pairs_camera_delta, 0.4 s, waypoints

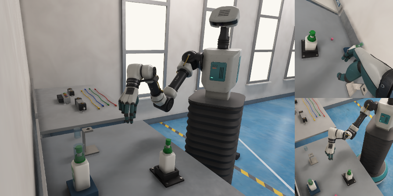R -70 90 931, -2 96 27, -22 26 -94, 50, tips 15 15 124, 23 79 125, 7 79 126, -10 41 66, -21 40 59. Base. Camera 1375, 2 -96 -28

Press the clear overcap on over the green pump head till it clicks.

position x=-125 y=+1 z=+87 rotation rx=-0.9 ry=+19.7 rz=+6.0 grip=+1 thumb thumb_x=+0 thumb_y=+0 thumb_z=+1 index index_x=+0 index_y=+1 index_z=+0 middle middle_x=+0 middle_y=+0 middle_z=+0 ring ring_x=+0 ring_y=+0 ring_z=+0 little little_x=+0 little_y=+0 little_z=+0 | base forward=+0 left=+0 turn_left=+0.0
